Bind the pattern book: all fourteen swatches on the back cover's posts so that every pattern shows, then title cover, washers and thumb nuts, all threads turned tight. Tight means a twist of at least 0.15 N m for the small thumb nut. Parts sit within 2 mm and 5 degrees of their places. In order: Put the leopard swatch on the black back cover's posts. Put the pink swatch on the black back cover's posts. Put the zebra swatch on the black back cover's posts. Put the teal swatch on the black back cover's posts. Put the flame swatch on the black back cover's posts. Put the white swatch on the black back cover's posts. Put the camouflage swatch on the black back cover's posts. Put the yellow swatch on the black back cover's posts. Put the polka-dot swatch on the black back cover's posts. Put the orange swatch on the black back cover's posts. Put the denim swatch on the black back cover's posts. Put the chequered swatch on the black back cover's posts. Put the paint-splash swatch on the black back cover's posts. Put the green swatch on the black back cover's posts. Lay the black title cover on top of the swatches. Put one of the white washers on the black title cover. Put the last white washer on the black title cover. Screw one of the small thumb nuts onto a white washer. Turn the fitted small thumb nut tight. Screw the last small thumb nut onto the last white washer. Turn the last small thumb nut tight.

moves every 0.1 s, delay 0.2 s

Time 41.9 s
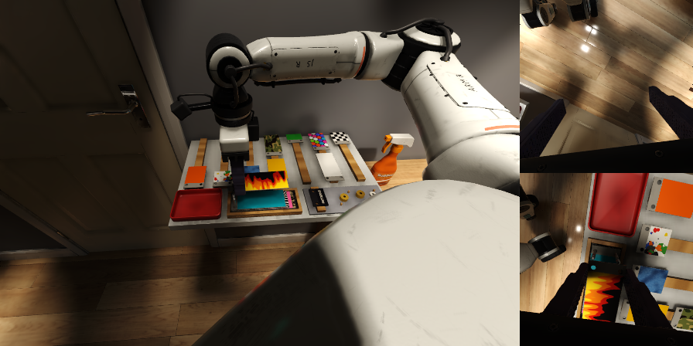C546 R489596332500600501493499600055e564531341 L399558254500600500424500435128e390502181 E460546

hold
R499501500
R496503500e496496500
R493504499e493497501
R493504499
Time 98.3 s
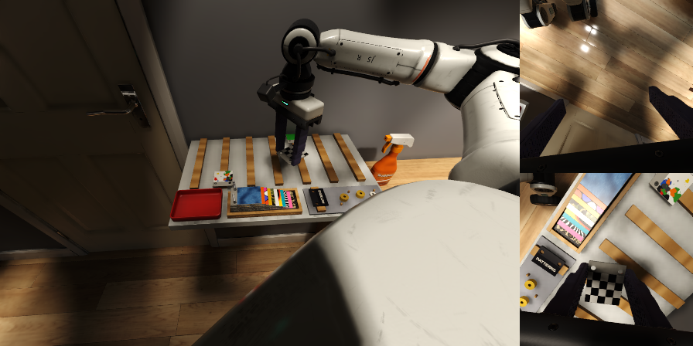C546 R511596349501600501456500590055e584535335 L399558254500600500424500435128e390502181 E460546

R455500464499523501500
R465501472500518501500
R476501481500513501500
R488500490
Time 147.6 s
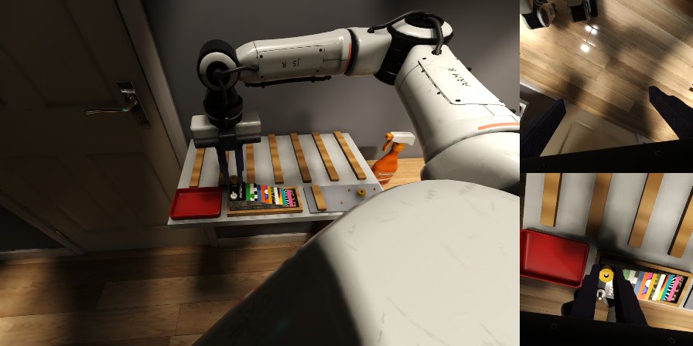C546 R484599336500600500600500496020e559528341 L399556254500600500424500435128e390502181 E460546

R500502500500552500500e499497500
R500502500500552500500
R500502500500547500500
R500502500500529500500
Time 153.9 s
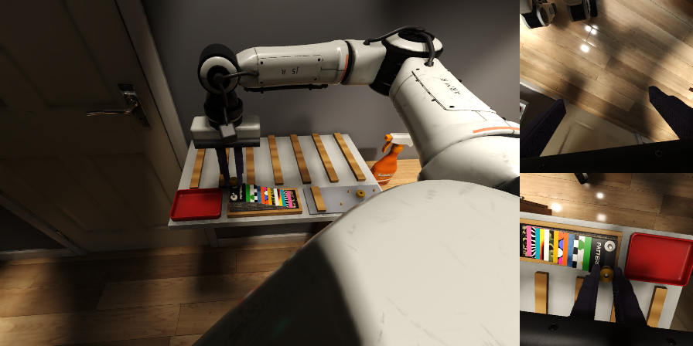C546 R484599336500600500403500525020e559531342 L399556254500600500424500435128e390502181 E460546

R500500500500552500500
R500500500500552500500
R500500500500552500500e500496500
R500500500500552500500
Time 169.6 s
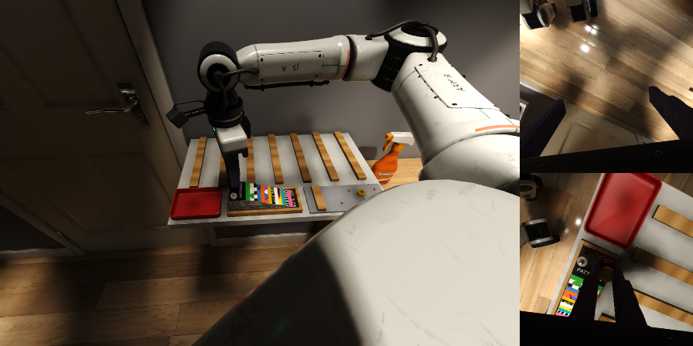C546 R484601336500600500486500599020e559531342 L399557254500600500424500435128e390502181 E460546

R500500500500551500500e500495499
R500500500500551500500
R500500500500550500500
R500500500500550500500
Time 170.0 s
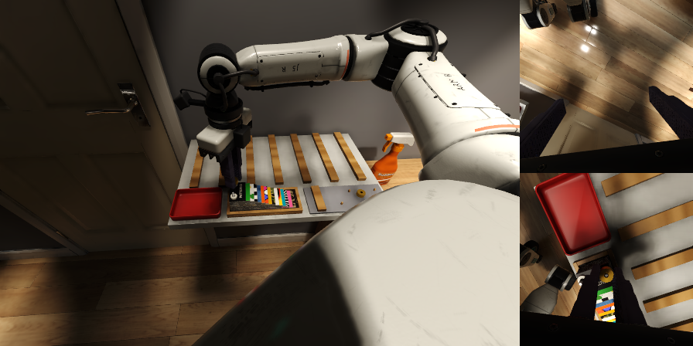C546 R484600336500600500568500574020e559529342 L399556254500600500424500435128e390502181 E460546

R500500500500551500500
R500500500500551500500e500496500
R500500500500551500500
R500500500500551500500
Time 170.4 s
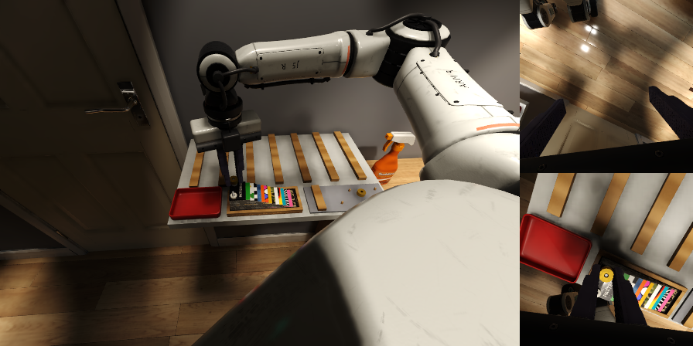C546 R484600336500600500599500514020e559529342 L399556254500600500424500435128e390502181 E460546

R500500500500551500500
R500500500500551500500
R500500500500551500500e500494499
R500500500500547500500
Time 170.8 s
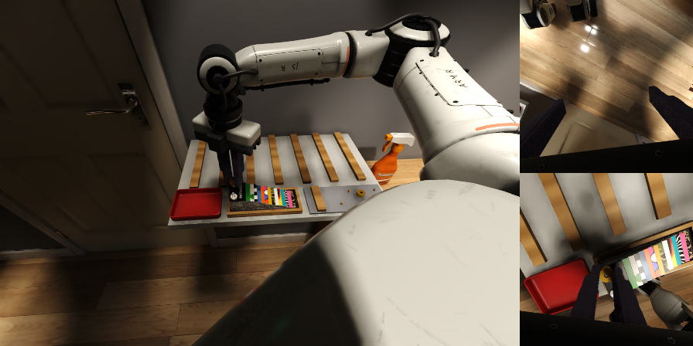C546 R484601336500600500574500432020e559529342 L399557254500600500424500435128e390502181 E460546

R500500500500529500500
hold
hold
R500500500500500500500
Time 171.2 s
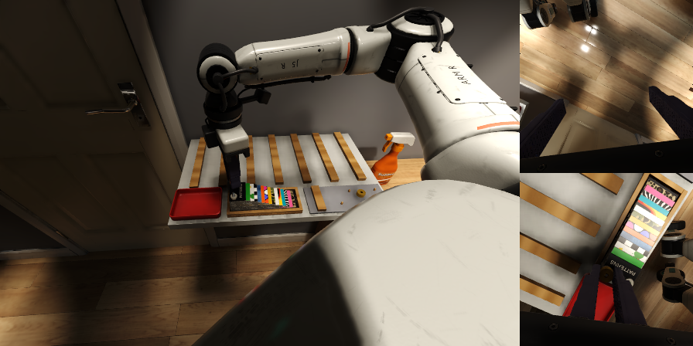C546 R484601336500600500537500407020e559527341 L399557254500600500424500435128e390502181 E460546

hold
R500500500500500500510
R500500500500500500508
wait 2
R500500500500496500500
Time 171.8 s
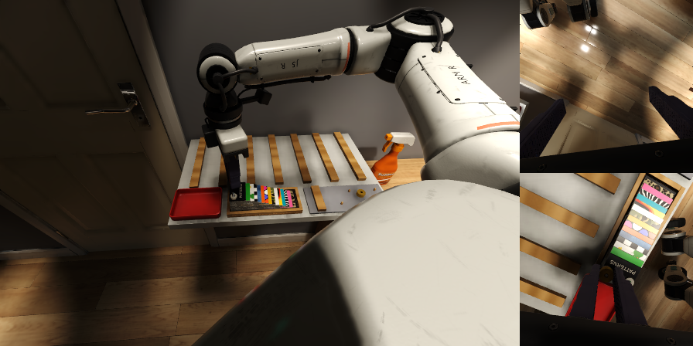C546 R484601336500600500536500407030e559527341 L399557254500600500424500435128e390502181 E460546

R500500500500478500500
R500500500500459500500
R500500500500451500500
R500500500500450500500
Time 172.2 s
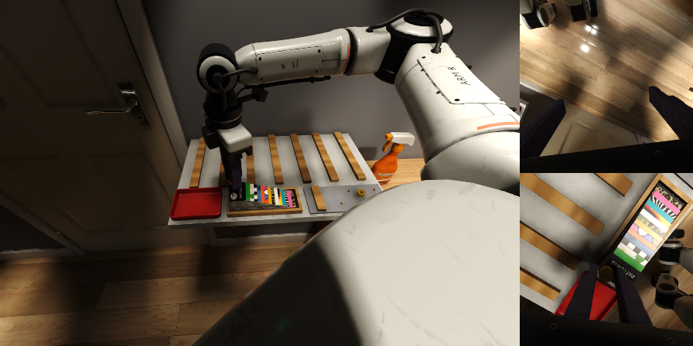C546 R484601336500600500572500431028e559528341 L399557254500600500424500435128e390502181 E460546

R501500500500449500500e501500500
R500500500500449500500
R500500500500449500500
R500501500500449500500
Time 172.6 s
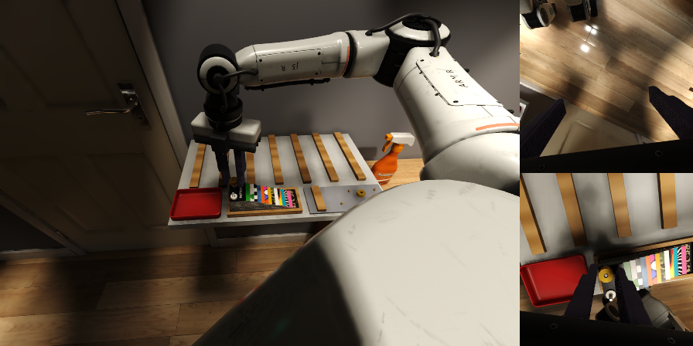C546 R484601336500600500600500492028e559529342 L399557254500600500424500435128e390502181 E460546

R500500500500450501500
R500500500500450500500e501500500
R500500500500449500500
R499500500500449500500
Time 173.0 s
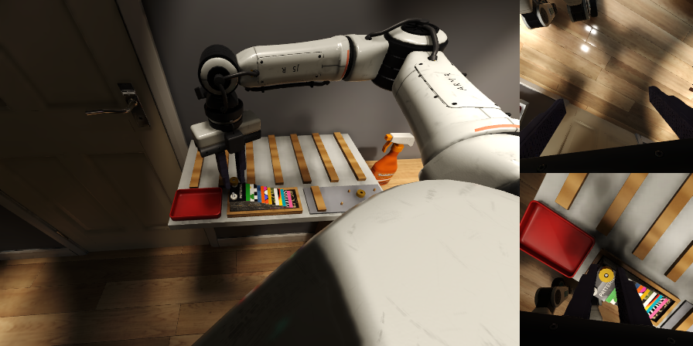C546 R484601336500600500576500564028e559531342 L399557254500600500424500435128e390502181 E460546

R500500500500449500500
R500499500500449500500e499501500
R501500500500450500500
R500500500500450500500
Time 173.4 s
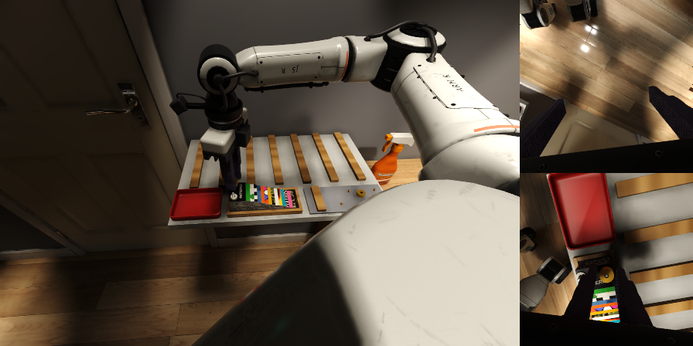C546 R484601336500600500508500600028e559531342 L399557254500600500424500435128e390502181 E460546

R500500500500449500500e500500500
R500500500500449500500
R500500500500449500500
R500500500500449500500
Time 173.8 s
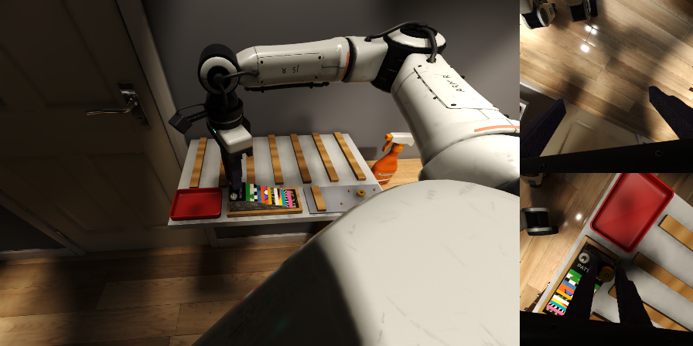C546 R484601336500600500435500576028e559532342 L399557254500600500424500435128e390502181 E460546

R500500500500449500500e500500500
R500500500500450499500
R500500500500450499500
R500500500500449500500
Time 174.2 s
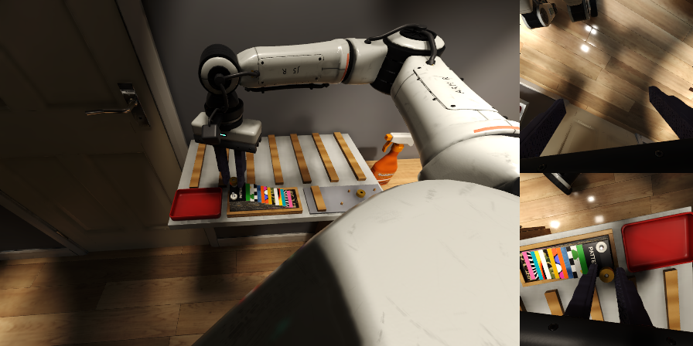C546 R484601336500600500400500508028e559533342 L399557254500600500424500435128e390502181 E460546

R500500500500449500500e501500500
R500500500500449500500
R500500500500449500500
R500500501500453500500
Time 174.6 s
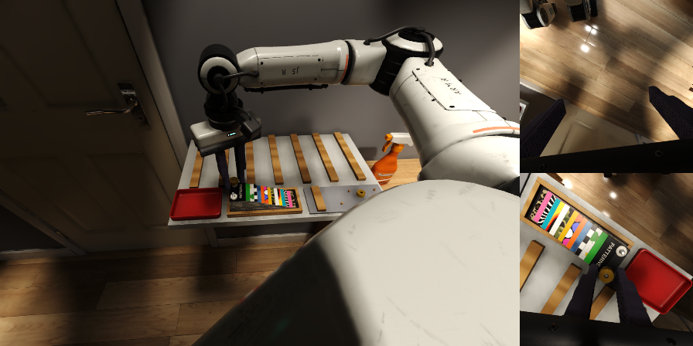C546 R484601336500600500424500435028e559533342 L399557254500600500424500435128e390502181 E460546

R500500501500471500500
R500500500
hold
R500500500500500500481
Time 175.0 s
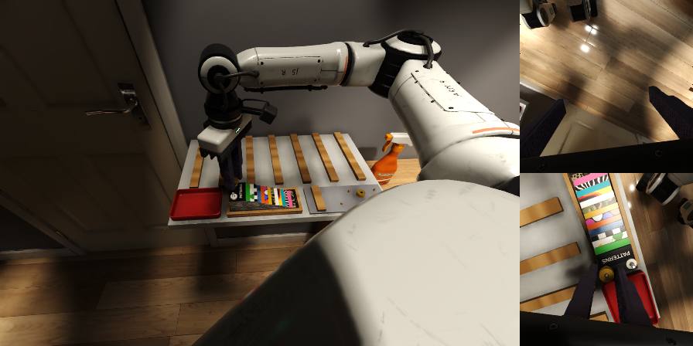C546 R484601336500600500460500408028e559534342 L399557254500600500424500435128e390502181 E460546

hold
hold
hold
hold
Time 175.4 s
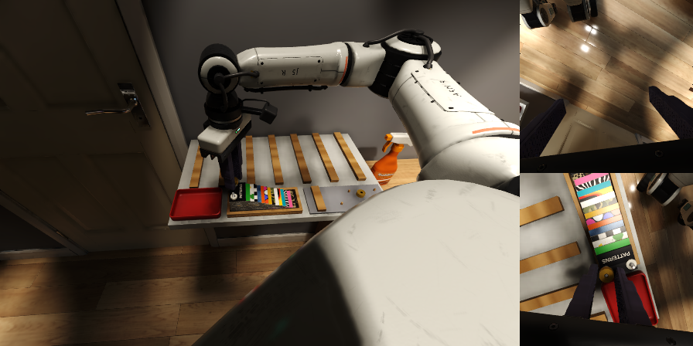C546 R484601336500600500460500408020e559534342 L399557254500600500424500435128e390502181 E460546

hold
R500500500500504500500
R500500500500523500500e500497500
R500500500500542500500
R500500500500550500500
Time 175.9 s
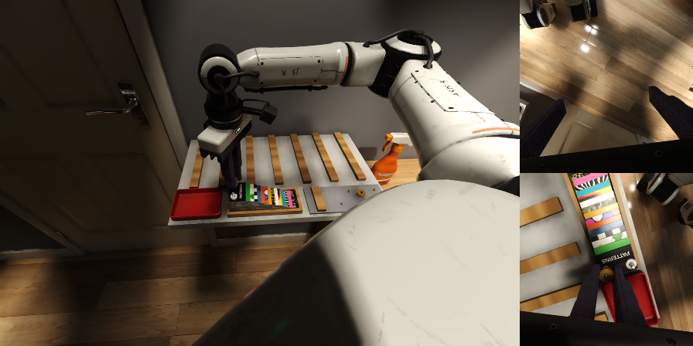C546 R484601336500600500446500416020e559534342 L399557254500600500424500435128e390502181 E460546

R500500500500552500500e499496499
R500500500500552500500
R500500500500552500500
R500500500500552500500
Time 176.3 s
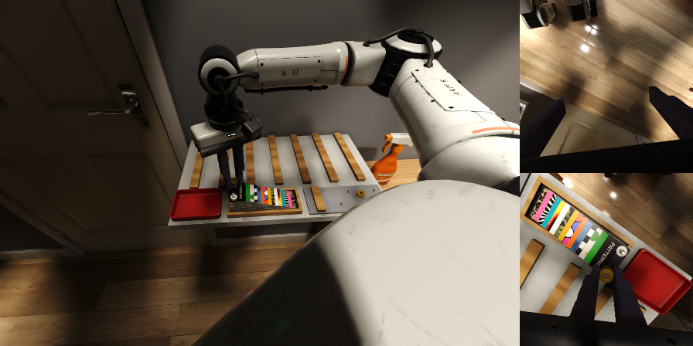C546 R484600336500600500405500469020e559532342 L399556254500600500424500435128e390502181 E460546

R500500500500552500500
R500500500500552500500
R500500500500552500500e500496500
R500500500500552500500
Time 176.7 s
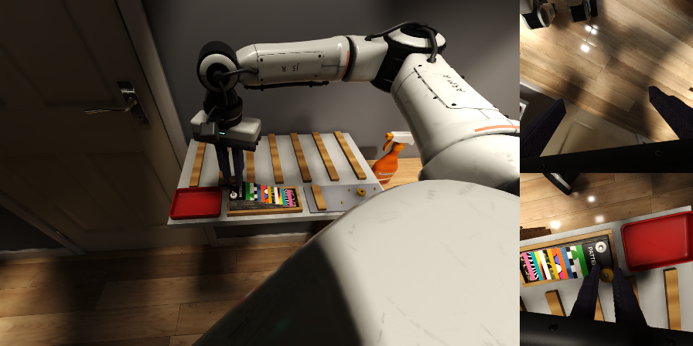C546 R484600336500600500412500547020e559532342 L399556254500600500424500435128e390502181 E460546

R500500500500552500500
R500500500500552500500
R500500500500552500500e502498500
R500500500500552500500
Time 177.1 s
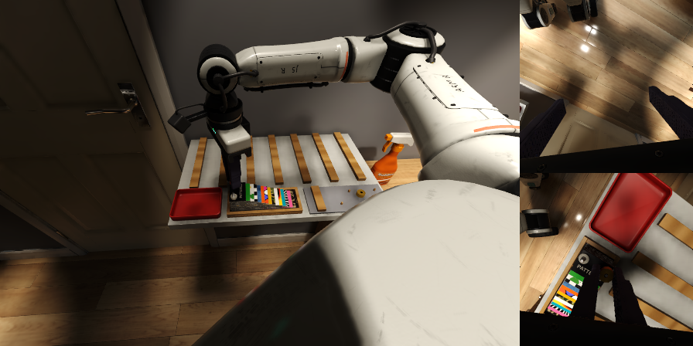C546 R484601336500600500472500596020e559532342 L399557254500600500424500435128e390502181 E460546

R500500500500552500500
R500500500500551500500e500495499
R500500500500551500500
R500500500500552500500
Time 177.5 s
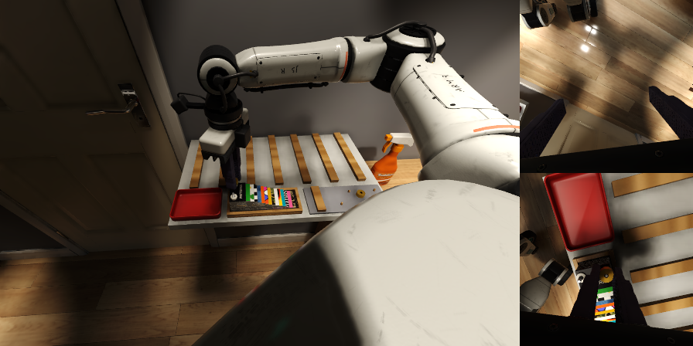C546 R484601336500600500558500582020e559530342 L399557254500600500424500435128e390502181 E460546

R500500500500553500500
R500500500500552500500
R500500500500552500500
R500500500500553500500e500496500
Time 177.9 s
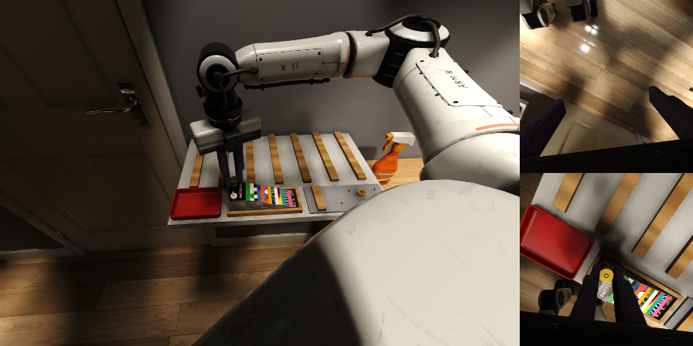C546 R484600336500600500599500516020e559530342 L399556254500600500424500435128e390502181 E460546

R500500500500549500500
R500500500500531500500
hold
hold
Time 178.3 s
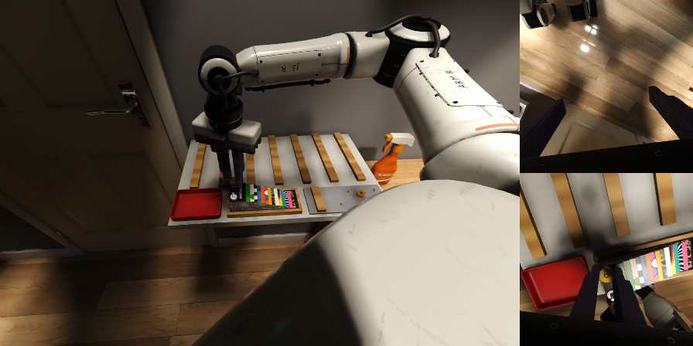C546 R484601336500600500589500455020e559530342 L399557254500600500424500435128e390502181 E460546

hold
R500500500500501500510
R500500500500501500508
hold
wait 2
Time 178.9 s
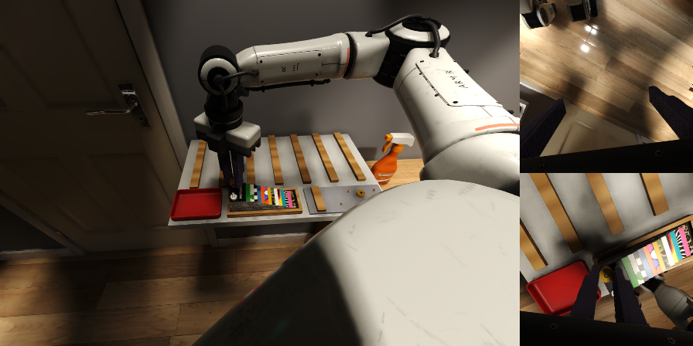C546 R484601336500600500587500451030e559530342 L399557254500600500424500435128e390502181 E460546

hold
hold
hold
R500491500500497500500
R502482500500493500510
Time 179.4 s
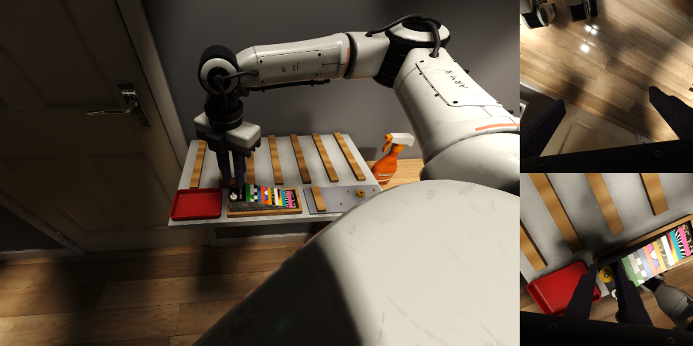C546 R484601336500600500587500450028e559530342 L399557254500600500424500435128e390502181 E460546

R513481500500485500500
R527485500500477500500
R542492501500472500500
R553499501500469500500
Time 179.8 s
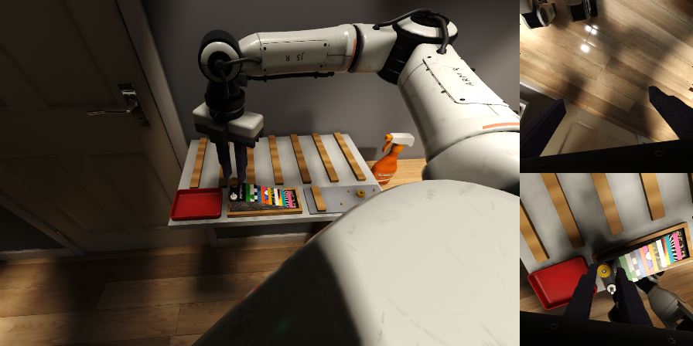C546 R488595336500600500594500466038e566528340 L399557254500600500424500435128e390502181 E460546

R557502501500468499500
R557502501500467499500
R557501501500467499500
R557501502500468499500
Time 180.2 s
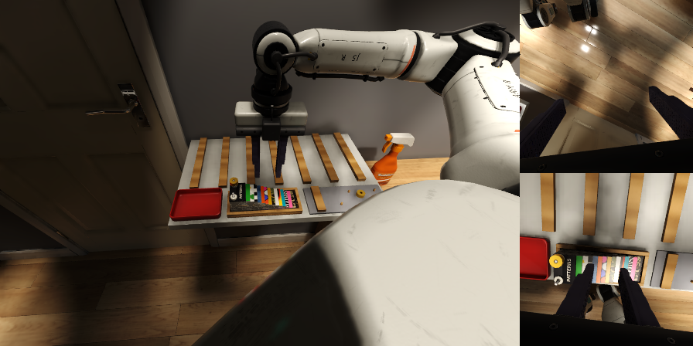C546 R511594337500600500599500513038e590534331 L399557254500600500424500435128e390502181 E460546

R557502502500468499500
R557503501500468499500e541519456
R557507501500468499500e536522453
R556511501499468499500e530522453
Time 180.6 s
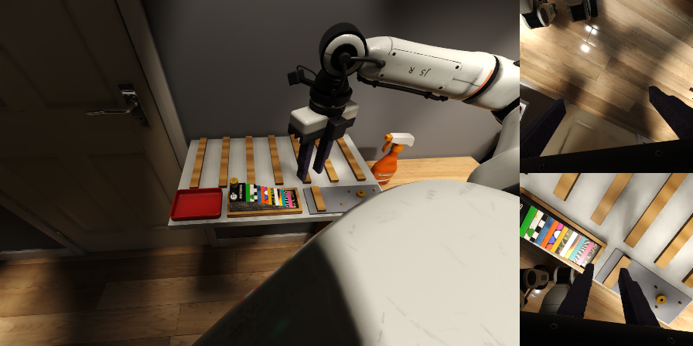C546 R540594337499600501577500564038e611541313 L399557254500600500424500435128e390502181 E460546

R552518501499470499500e524517454
R546524501500473499500e518514457
R535521501500479499500
R523514501500486499500
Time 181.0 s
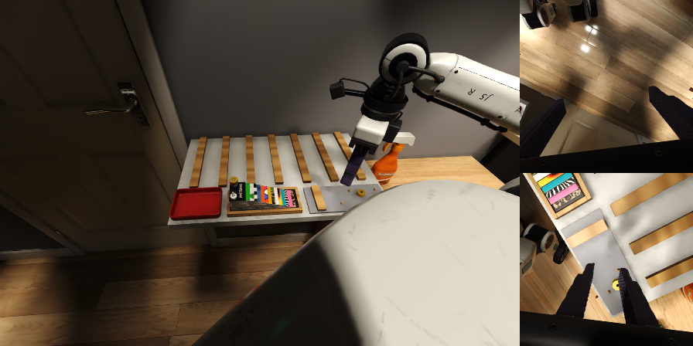C546 R561600338499600500545501589038e622549292 L399556254500600500424500435128e390502181 E460546

R511507501500493499500
R503502501
R500500500
hold
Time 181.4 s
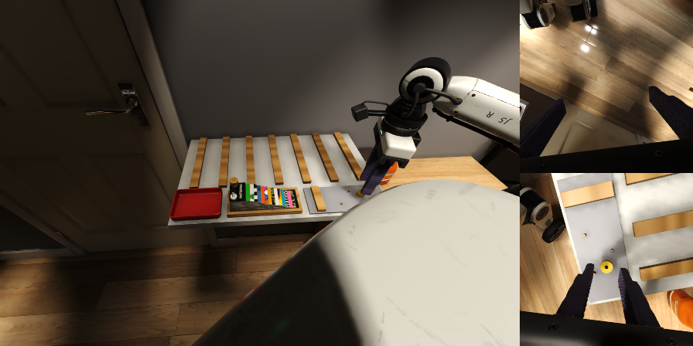C546 R570606338500600499528501596038e623550287 L399557254500600500424500435128e390502181 E460546

hold
hold
R499507500500500500494
R499514500
R500516499
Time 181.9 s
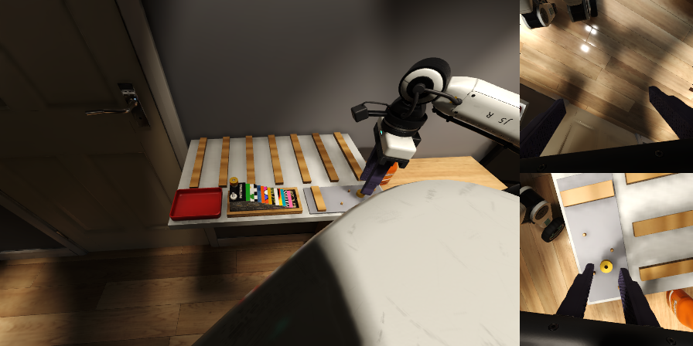C546 R569607338500600500528500596038e623550287 L399557254500600500424500435128e390502181 E460546

R500515499
R500512500e500504498
R500509501
R500505500
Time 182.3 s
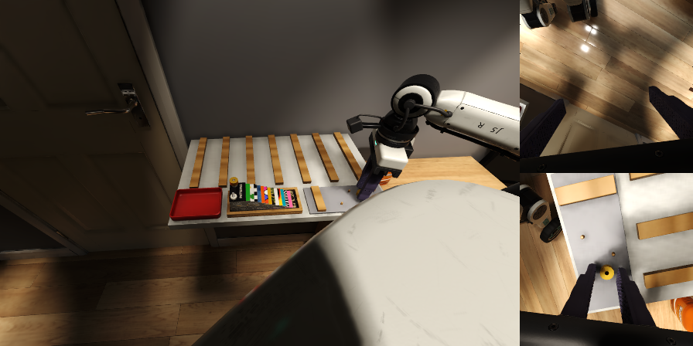C546 R569614338500600499528501596032e624550286 L399557254500600500424500435128e390502181 E460546

hold
hold
R500500500500500500481
hold
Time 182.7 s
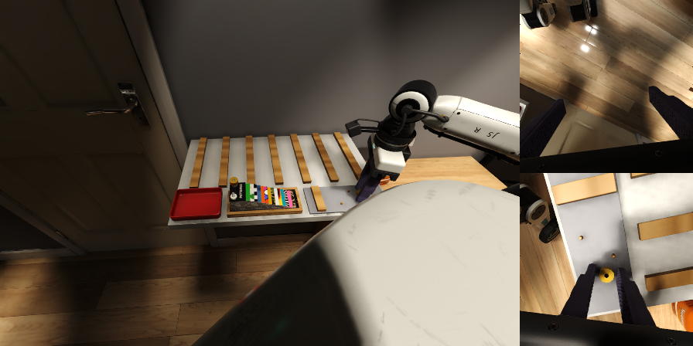C546 R569615338500600500528500596032e624551286 L399557254500600500424500435128e390502181 E460546

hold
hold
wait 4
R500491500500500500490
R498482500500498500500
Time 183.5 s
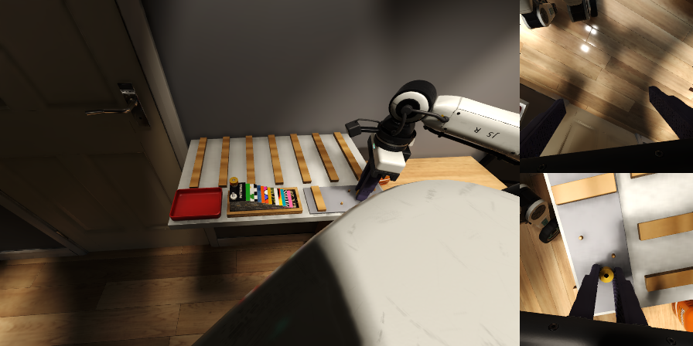C546 R569615338500600500528500596021e624551286 L399557254500600500424500435128e390502181 E460546

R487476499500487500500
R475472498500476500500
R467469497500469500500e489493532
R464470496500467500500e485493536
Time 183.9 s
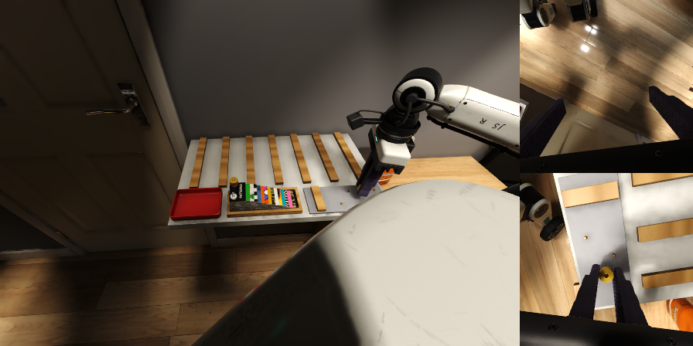C546 R565607337500600500515500599022e622549291 L399557254500600500424500435128e390502181 E460546

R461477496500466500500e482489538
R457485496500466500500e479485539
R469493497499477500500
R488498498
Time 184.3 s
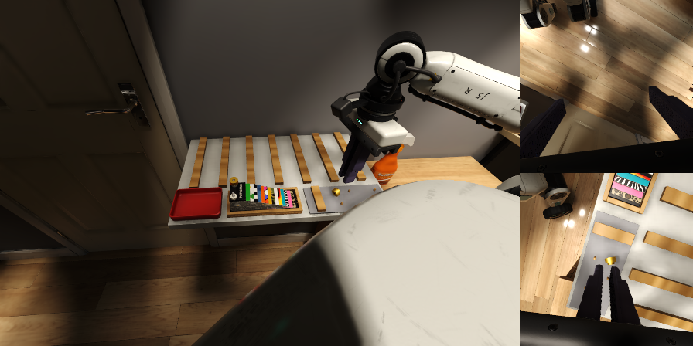C546 R549595336500600501464500593011e614544308 L399557254500600500424500435128e390502181 E460546

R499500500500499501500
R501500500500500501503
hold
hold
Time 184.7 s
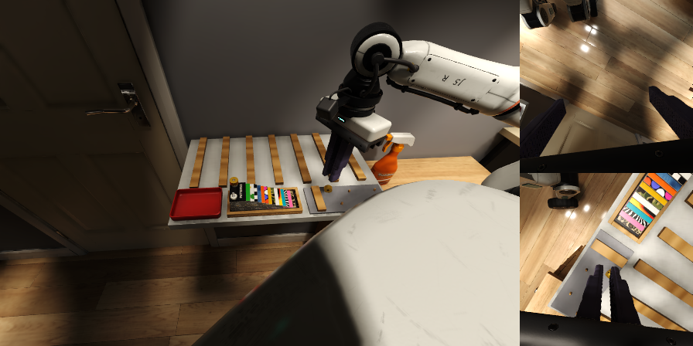C546 R543594335500600500451500587011e612543311 L399557254500600500424500435128e390502181 E460546

R505507506500495500523
R509515512500490500500
R511517514500489500500
R510515512501490500500
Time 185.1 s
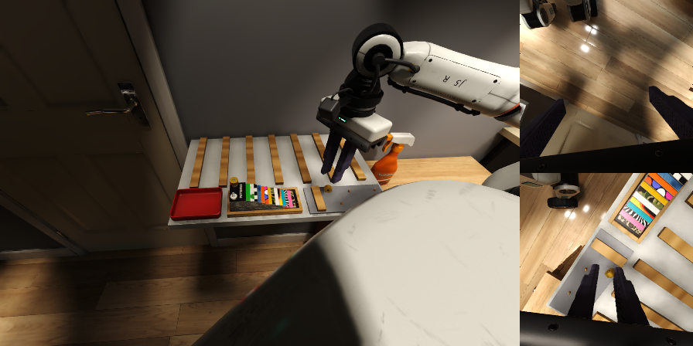C546 R545597338500600500444500583034e613543310 L399557254500600500424500435128e390502181 E460546

R506509507
R502503502500498500500
hold
R500500500
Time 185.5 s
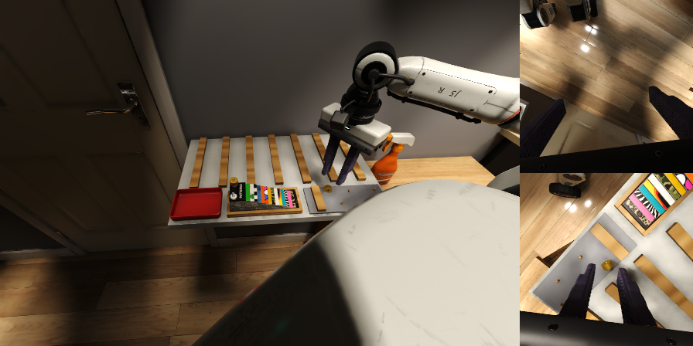C546 R548601341500600500437500577034e614544308 L399557254500600500424500435128e390502181 E460546

R500501500500499500496
R500505500500488500500
R499510499500476500500
R499514499500469500500
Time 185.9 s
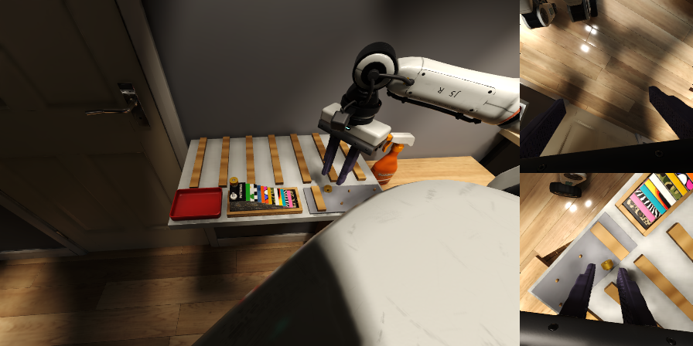C546 R548602341500600500430500572034e615544308 L399557254500600500424500435128e390502181 E460546

R499515499501467500500
R500516499500473500500
R500516499500481500500
R500513500500491500500e500503499
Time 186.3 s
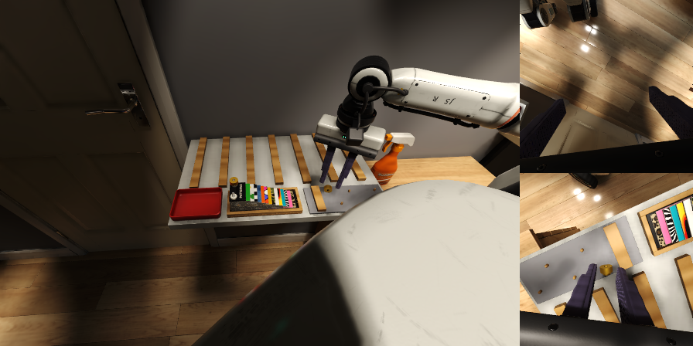C546 R547608340500600500407500537030e615543307 L399557254500600500424500435128e390502181 E460546

R500508500500498500484
R500504500
hold
R500503500500500500500
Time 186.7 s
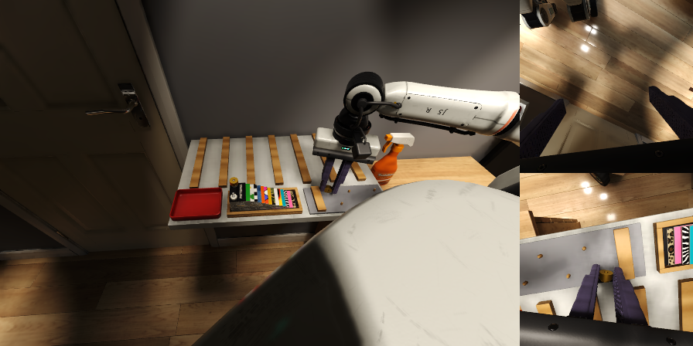C546 R547613341500600500403500525019e615544307 L399557254500600500424500435128e390502181 E460546

hold
hold
R502502499
R504502498
R505503497
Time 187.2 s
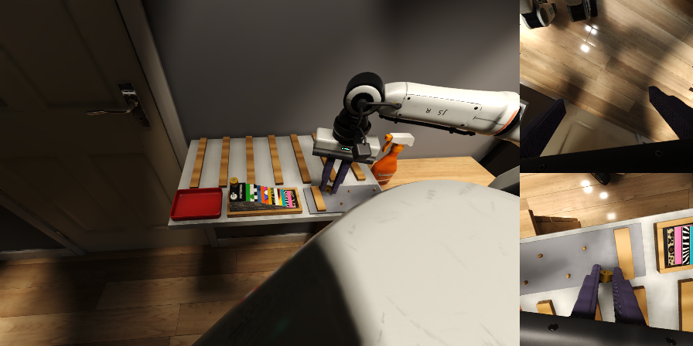C546 R547613341500600500403500525019e615544307 L399557254500600500424500435128e390502181 E460546

R506503496
R507503496
R507504496499501499512
hold
